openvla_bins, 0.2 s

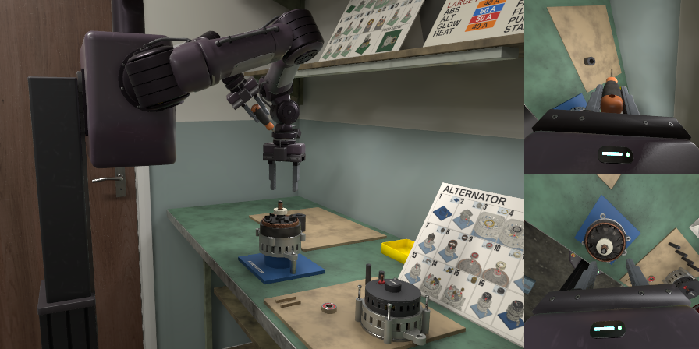R 62 33 1250, 0 99 16, 93 6 -36, 54. L -3 -199 1482, 59 71 39, 80 -59 -13, 32. Base. Camera 494, 0 -99 -17

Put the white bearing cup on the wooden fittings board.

123 134 140 128 128 128 125 128 128 128 128 128 128 54 128 128 128
